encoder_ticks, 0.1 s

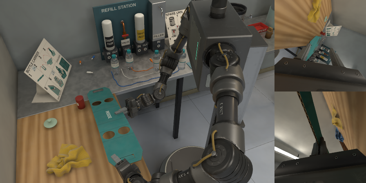R joints 20 11 -79 70 44 9 -39, 528 27 129, 83 56 8, -10 29 -95, 2. L joints 79 80 -124 93 8 38 -20, 484 437 267, 49 -77 -41, 32 -28 90, 64. Torso joints 929. Base. Camera 358 988 1144, 4 -75 -66, -100 0 -5
2274,2178,1144,2847,2545,2151,1609,2,2950,2961,642,3110,2141,2484,1819,64,929,0,0,2048

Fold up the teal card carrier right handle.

2273,2178,1145,2846,2546,2153,1611,0,2741,2861,720,2895,2420,2703,1878,56,929,0,0,2048
